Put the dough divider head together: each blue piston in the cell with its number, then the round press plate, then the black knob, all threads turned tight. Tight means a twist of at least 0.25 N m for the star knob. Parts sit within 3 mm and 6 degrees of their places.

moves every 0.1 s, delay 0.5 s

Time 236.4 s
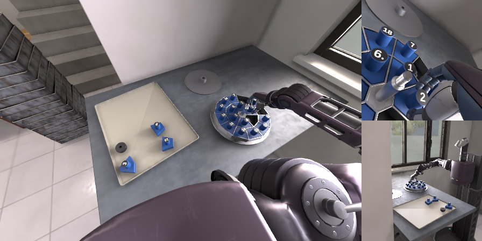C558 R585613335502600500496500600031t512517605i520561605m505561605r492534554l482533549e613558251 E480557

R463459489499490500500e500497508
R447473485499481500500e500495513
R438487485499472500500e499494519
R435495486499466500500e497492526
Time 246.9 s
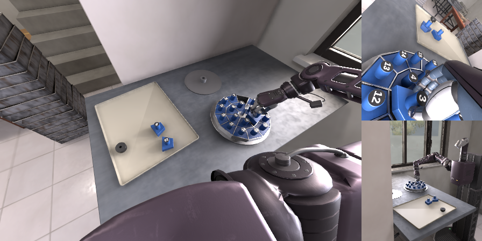C558 R584606322499600503400499494018t513522605i520553605m505552606r492535550l482534545e611538265 E480557

R499504500
R499501499
hold
hold
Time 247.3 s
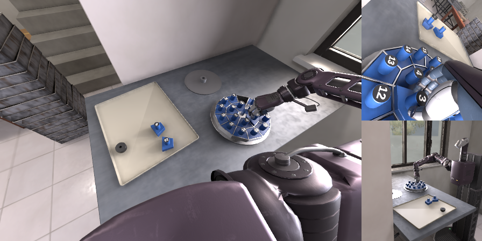C558 R584611323499600503400499494018t513522605i520553605m505552606r492535550l482534545e611539266 E480557

R499500500
hold
Rt500504499i500499500m500498499
Rt499500500i500499500m500499500
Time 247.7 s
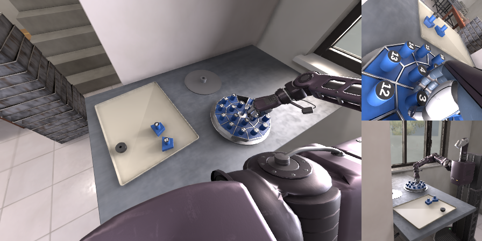C558 R584613323499600503400499494020t512521605i520553605m505553606r492535550l482534545e611540267 E480557

Rt500498500i500502500m500502500
Rt500496500i500504500m500504500
Rt500494500i500507500m500509500r500500501l500500501
Rt500497500m500507500
Rt501500500m500504499r500500503l500500501
Rt500502500m500500499r500500502l500500501
Rl500500501
Rr500500502l500500501
R499493500l500500501
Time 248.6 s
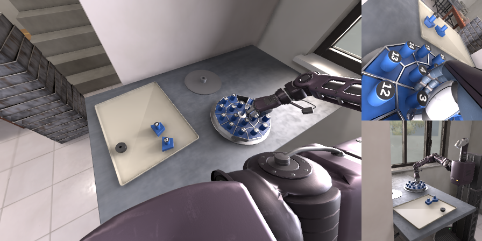C558 R584613323499600503400499494031t512516605i520559605m505561606r492535550l482534546e611540267 E480557

R499482500r500499503l501499503
R493469498
R483458495r500499501l501499502
R468459491500498500500
R452471486500495500500
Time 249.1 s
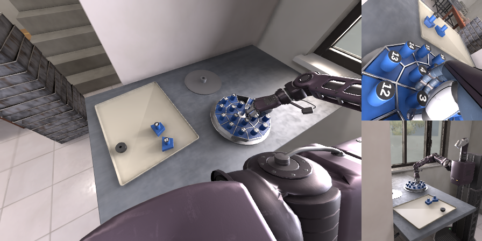C558 R584612323499600503400499494030t512518605i520561605m505561605r492535554l481534547e611540266 E480557

R441485483499490500500
R436494482499484499500
R435499482499478500500
R434501482499473500500
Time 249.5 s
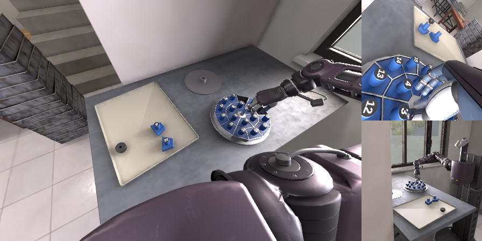C558 R578597321499600503400500493030t512518605i520561605m505561605r492534556l482533550e611534262 E480557

R441501484500473500500
R453500487500477500500
R464500490500481500500
R467500491499481500500e479521535
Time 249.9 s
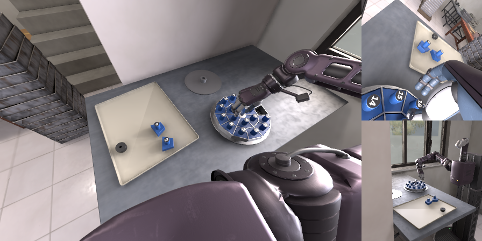C558 R554593314500600502404501473030t512518605i520561605m505561605r492534556l482533550e610538268 E480557

R466500491499479500500e477505536
R464499490499477500500e471495539
R463500489500475500500e466489540
R460500488500471500500e457486543
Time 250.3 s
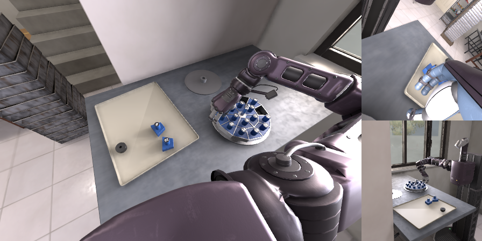C558 R534594308500600502418501443030t512518605i520561605m505561605r492534556l482533550e604554284 E480557

R456499487500467500500e447482545
R455500487499465499500
R456502487499465499500
R457506487499465500500e430477528
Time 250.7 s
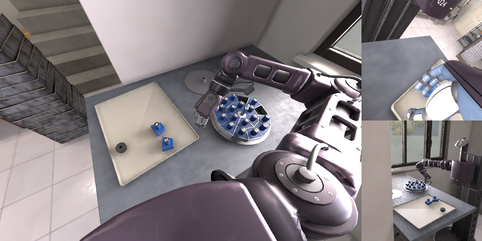C558 R520594304500600501440501420030t512518605i520561605m505561605r492534556l482533550e592554300 E480557

R457511486500466501500e428475520
R464520488500476501500e440484512
R473527491500487500500e456494506
R485524495e473497502
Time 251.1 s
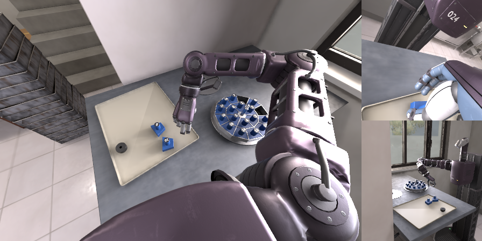C558 R503595300501600500483500401030t512518605i520561605m505561605r492534556l482533550e569547317 E480557

R494517497e487498500
R498508498
hold
hold
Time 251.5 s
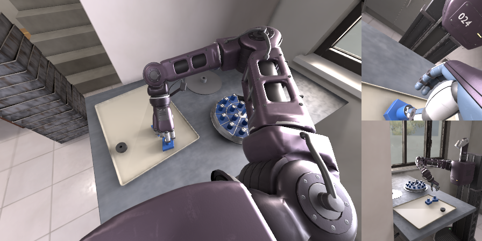C558 R488604295501600500519500402030t512518605i520561605m505561605r492534556l482533550e544541324 E480557

hold
hold
hold
hold
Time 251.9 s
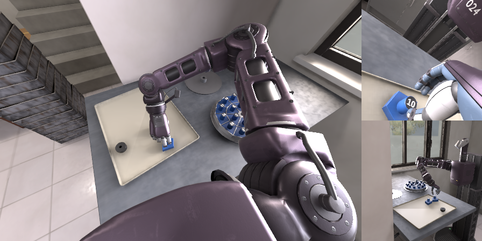C558 R487606295500600500519500402030t512518605i520561605m505561605r492534556l482533550e540539324 E480557

R500500499
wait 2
R499505499
R499511499e494499500
R499516499e492497500
R499516499t500506500i500494500m500495500
R499514499
R500510499t500506500i499494500m500495500
Rt500505500i499494500m500495500
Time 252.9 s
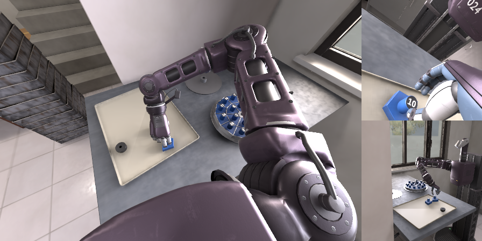C558 R487608295501600500519500402030t512518605i520561605m505561605r492534556l482533550e540540324 E480557

R499501499t500501500i500499500m500499500
Rt501506498i500498499m500499499r500500499l500500499
Rt501508498i499497499m500498499r500500497l500500498
Rt501508498i499495499m500496499
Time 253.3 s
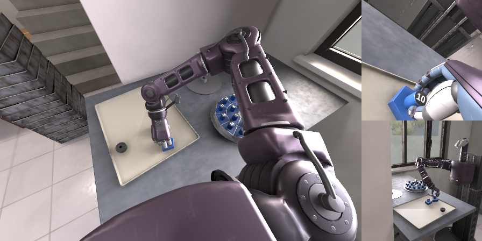C558 R487614295501600500519500402020t512523605i520555606m505556605r492534556l482533550e538542324 E480557

R499494499l500500498
R499483499r500500498l500500498
R501467499r500500498e507479497
R504452500e512471495
R513447504500504500500r500501498l500501498e526469492
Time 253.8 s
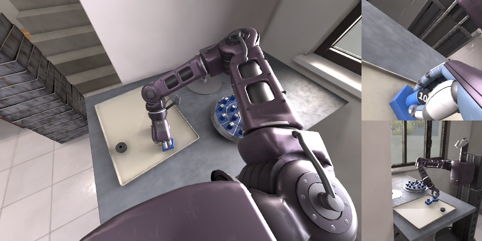C558 R487614295500600500519500402018t512524605i520554606m505556605r492534553l482533549e538542324 E480557

R528450509500510500500e543465486
R539462513500519500500e558472481
R543475514500528500500e566486477
R541487513499534499500
